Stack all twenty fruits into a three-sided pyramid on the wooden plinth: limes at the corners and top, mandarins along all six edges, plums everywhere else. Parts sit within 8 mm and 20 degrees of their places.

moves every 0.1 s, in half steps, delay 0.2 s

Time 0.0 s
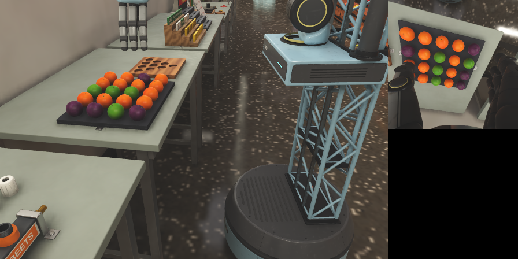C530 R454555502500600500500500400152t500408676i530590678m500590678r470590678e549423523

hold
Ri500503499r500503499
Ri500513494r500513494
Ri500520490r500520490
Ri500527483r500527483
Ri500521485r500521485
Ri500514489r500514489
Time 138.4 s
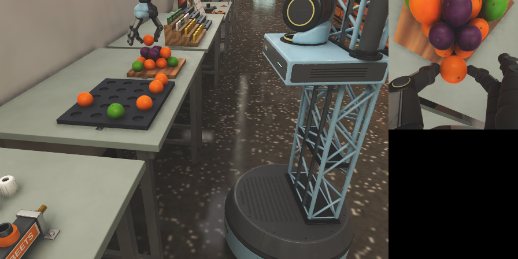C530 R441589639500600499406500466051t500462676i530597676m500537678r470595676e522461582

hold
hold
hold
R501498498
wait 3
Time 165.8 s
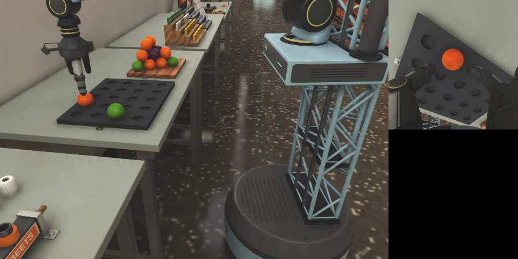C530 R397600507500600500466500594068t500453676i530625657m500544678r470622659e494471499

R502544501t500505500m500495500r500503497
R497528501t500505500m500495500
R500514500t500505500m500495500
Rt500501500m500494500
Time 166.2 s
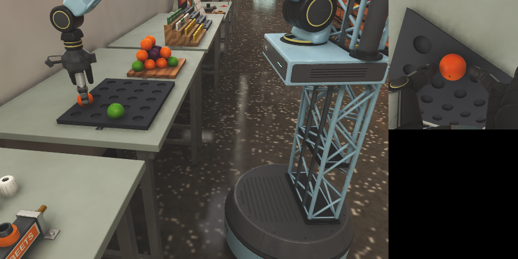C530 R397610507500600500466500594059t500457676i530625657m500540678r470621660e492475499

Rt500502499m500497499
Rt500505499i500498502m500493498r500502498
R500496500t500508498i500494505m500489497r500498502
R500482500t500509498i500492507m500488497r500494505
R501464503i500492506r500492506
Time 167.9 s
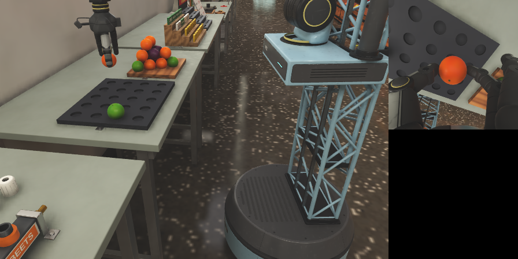C530 R417584544500600500476500597052t500461675i530601674m500535678r470602673e509450515

R558476612501514498500i500499500r500498501
R558476612501514498500
R558476612501514498500i500498500r500498501
R560476613500514500500i500497501
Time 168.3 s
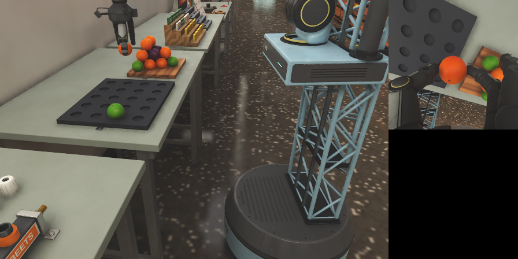C530 R430578570500600500487500599052t500461675i530599675m500535678r470598675e516443527

R560476613500512500500i500496502
R560478613500512500500
R560482613501512498500
R557490610501512498500
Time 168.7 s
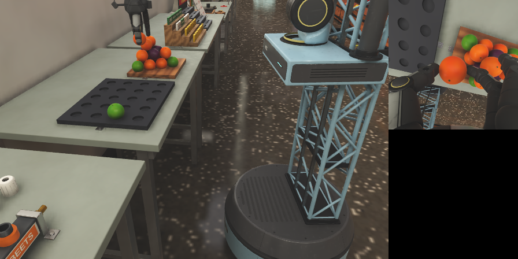C530 R443574594500600500496500600052t500461675i530596676m500535678r470597676e521441537

R551504597501510498500
R542518579500510500500
R527530551502508501500
R515532526502506501500
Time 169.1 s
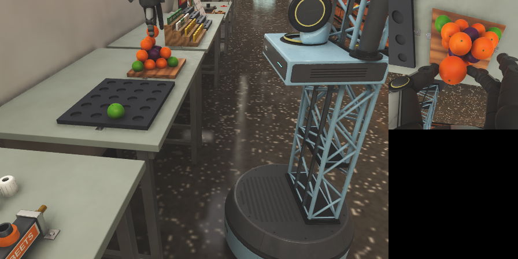C530 R454573615500600500504500600052t500461675i530594677m500535678r470597676e523442547

R505520507
R499506502500502500500
R500500500
hold
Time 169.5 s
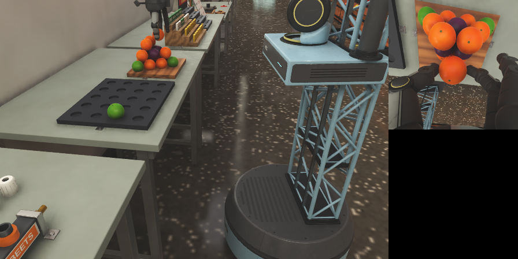C530 R457578620500600500508500600052t500461675i530594677m500535678r470597676e521443549

R500502500
R498514499
R496530498
R496540498
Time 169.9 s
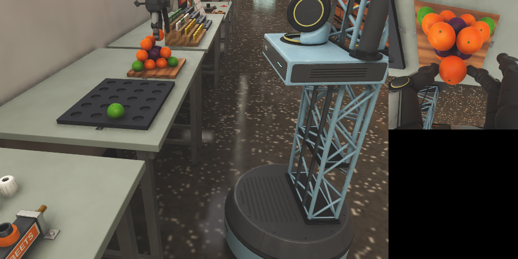C530 R457578620500600500508500600052t500461675i530594677m500535678r470597676e521444549

R497540501t500506499m500491498
R499530502t500502500m500497500
R500518500t500499500m500501500
R498506499
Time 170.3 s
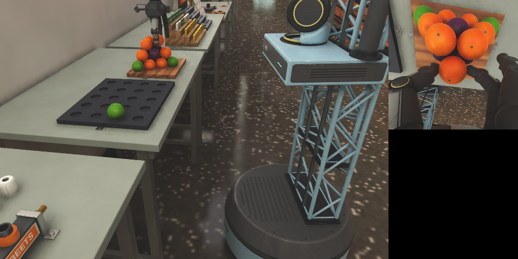C530 R456586620500600500508500600052t500461675i530594677m500536678r470597676e517448551

Rt500499500
Rt500499500m500500499
Rt500497500m500502500
Rt500493500i500510495m500508500r500509495
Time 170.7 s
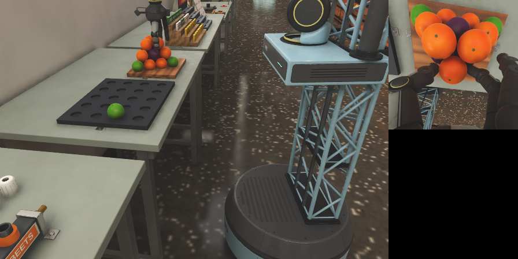C530 R456588620500600500508500600055t500459676i530594677m500537678r470597676e517448551

R500496500t500493500i500517491r500516490
R500480500t500496500i500521487m500505500r500520487
R500458496t500499500i500519487r500516489
R498432483i500513490r500512491
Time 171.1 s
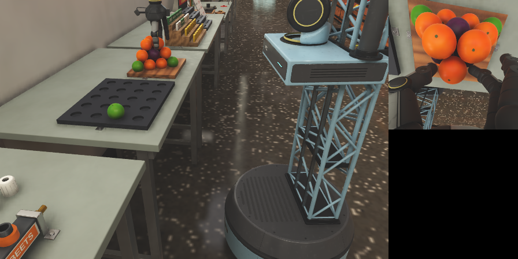C530 R456587620500600500508500600068t500453676i530607671m500544678r470608669e517447551

R496422461i500508493r500507494
R487434423501498498500r500504496
R480460388501496498500i500505496
R476488365501494498500i500503497
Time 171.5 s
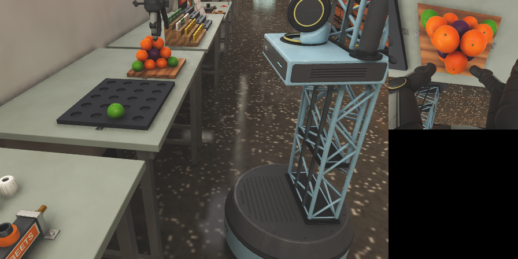C530 R455574615499600500508500600069t500453676i530621661m500545678r470623659e524440543

R477506363500494500500i500504496r500501499
R476518365498494499500
R476522365498494499500
R476522365498492499500
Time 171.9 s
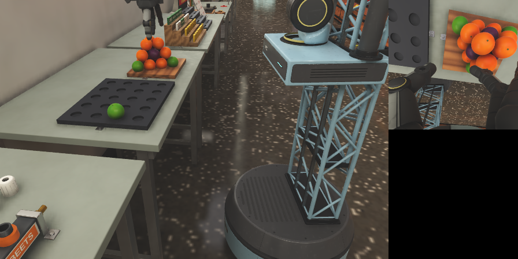C530 R451572588500600501505499600069t500453676i530624658m500545678r470624657e527435530

R478520366500492500500
R478522366500492500500
R476522365498492499500
R476522365498492499500
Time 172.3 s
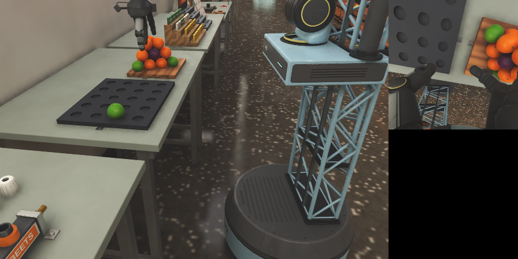C530 R446576561500600501499499600069t500453676i530625657m500545678r470624657e526435518

R475522367499492502500
R476522365499492502500
R479522364498492499500
R478522366498492499500
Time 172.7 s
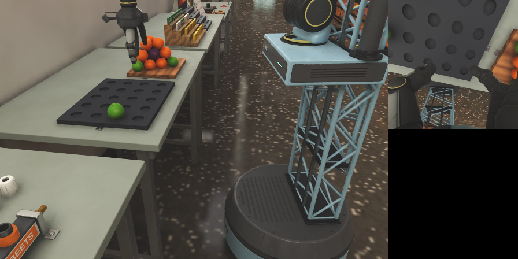C530 R441580536500600501494499600069t500453676i530625657m500545678r470624657e525436510

R478524366500492500500
R477526368499492502500
R478532371499494502500
R480538388499494502500
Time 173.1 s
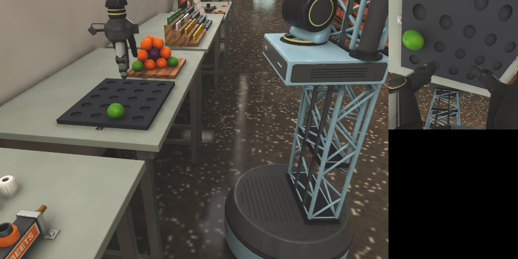C530 R436586505501600501488499599069t500453676i530625657m500545678r470624657e522441494

R485542408498494499500
R490542443497494501500
R494538472
R498522490499498502500
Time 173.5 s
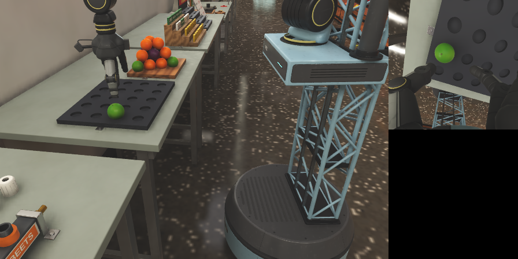C530 R432594483501600501484500599069t500453676i530625657m500545678r470624657e517448485

hold
hold
hold
hold
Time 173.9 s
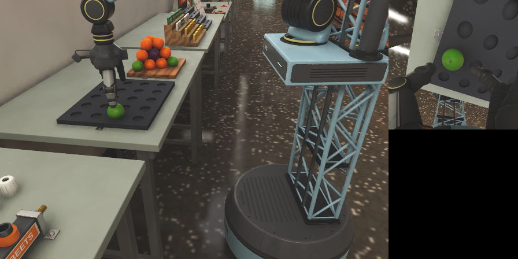C530 R432598481500600500482500598069t500453676i530625657m500545678r470624657e516450484

R500502500
R500518500
R502538501t500502500m500498500
R502554501t500505500m500495500
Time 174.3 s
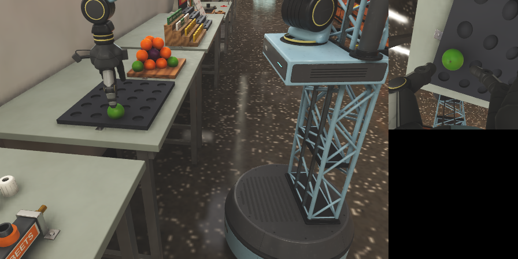C530 R432598481500600500482500598069t500453676i530625657m500545678r470624657e516449484

R500556500
R500544500t500505500m500495500
R499528502t500505500m500495500
R501512503t500505500
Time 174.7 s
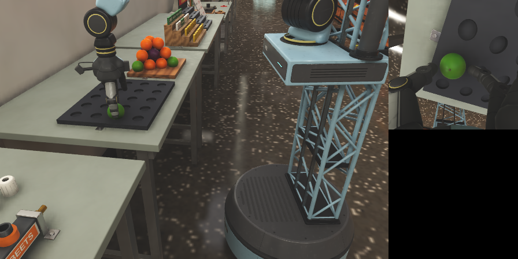C530 R432609481500600500482500598061t500456676i530625657m500541678r470624657e512454483

Rt500500501m500495500
Rt500499500m500500501
Rt500503499i500499501m500496499r500499501
R500498500t500507498i500494505m500492498r500496504
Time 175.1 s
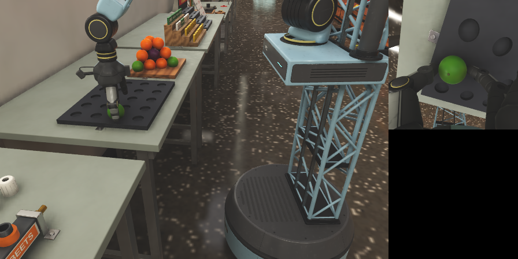C530 R432611481500600500482500598056t500458676i530625657m500537678r470624657e510456483

R500484500t500509498i500493506m500488497r500493506
R499464502i500492506r500492506
R501438507t500508499i500492506r500492506
R503420520t500508499i500492506m500489498r500492506
R506410548500502500500i500492505r500492505
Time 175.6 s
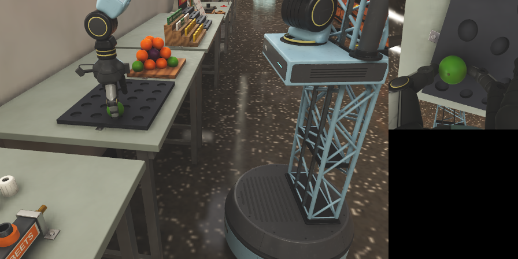C530 R432607481500600500482500598052t500460675i530617663m500535678r470617663e513453484

R509414577500504500500i500492505r500492505
R511430603501506498500i500492505r500492505
R512446615501508498500i500492505r500492505
R512462622501508498500i500492504r500492505
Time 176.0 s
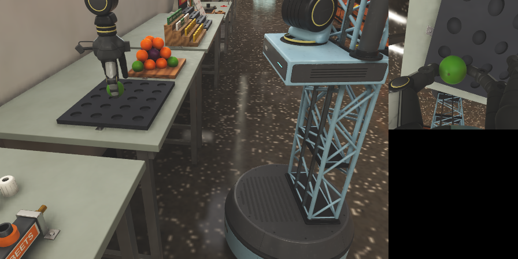C530 R433591490499600500484500599051t500461675i530608669m500535678r470608669e520445489

R514470627500508500500i500492504m500488498r500492504
R514474627500508500500
R515476626501508498500
R513474625501510498500
